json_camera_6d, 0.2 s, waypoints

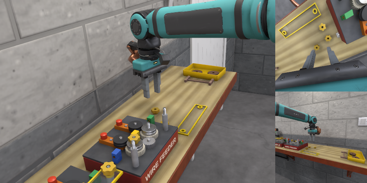R 48 0 863, 9 90 42, -73 34 -59, 40. Camera 1350, -9 -90 -42
{"arm": {"position": [0.048, 0.000, 0.863], "rotation": [0.676, 0.254, -0.691, -0.731, 0.344, -0.589], "gripper": 0.040}}

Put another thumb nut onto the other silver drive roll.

{"arm": {"position": [0.062, 0.041, 0.916], "rotation": [0.977, 0.003, -0.211, -0.192, 0.430, -0.882], "gripper": 0.040}}
